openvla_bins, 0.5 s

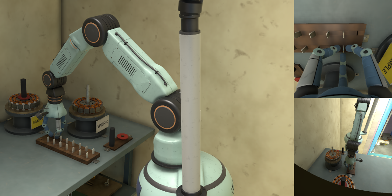R -391 153 1636, -7 93 37, -48 -36 80, 17, tips 0 -16 147, 14 8 147, -15 8 147. Base. Camera 806, 7 -93 -37

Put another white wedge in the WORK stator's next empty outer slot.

128 128 128 128 128 128 0 128 132 127 121 123 125 128 128 128 128 128 128
